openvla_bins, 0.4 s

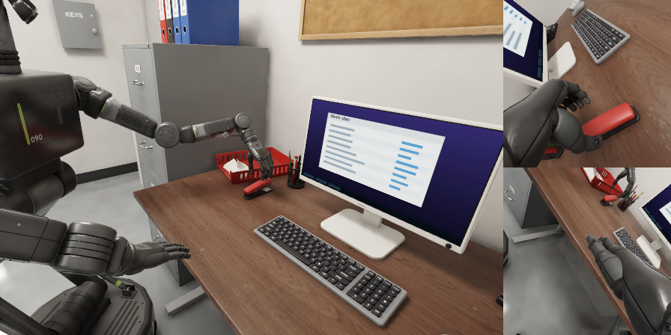R -226 256 584, 0 90 44, 39 -40 83, 29, tips 56 104 75, 27 143 97, 4 153 102, -18 145 97, -40 123 85. L 25 28 1100, 4 91 42, -63 -31 71, 58, tips 15 -10 124, 21 -83 126, 4 -84 125, -12 -84 122, -28 -86 109. Camera 1285, 2 -92 -39

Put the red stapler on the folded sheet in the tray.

128 128 128 128 128 128 77 128 128 128 128 128 128 128 128 128 128 128 128 128 128 128 128 129 129 128 128 128 155 128 128 128 128 128 128 128 128 128 128 128 128 128 128 128
